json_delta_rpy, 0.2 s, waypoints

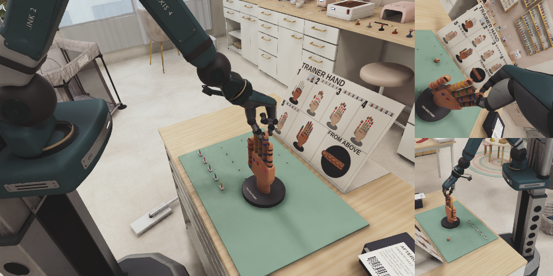R 568 98 244, 12 -21 -97, 88 47 0, 5, tips 17 33 124, 16 61 125, 7 44 63. Base. Camera 465 -512 685, -7 81 -58, 99 0 -12

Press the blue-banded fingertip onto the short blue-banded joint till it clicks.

{"arm": {"position": {"x": 0.3, "y": 0.0, "z": -0.5}, "rotation": {"roll": -0.1, "pitch": 0.0, "yaw": 0.0}, "grip": 0.10, "thumb": {"thumb_x": -0.1, "thumb_y": -2.7, "thumb_z": -0.1}, "index": {"index_x": -0.4, "index_y": 2.7, "index_z": 0.0}, "middle": {"middle_x": 0.0, "middle_y": -0.6, "middle_z": 0.5}}, "base": {"forward": 0.2, "left": 0.0, "turn_left": 0.0}}
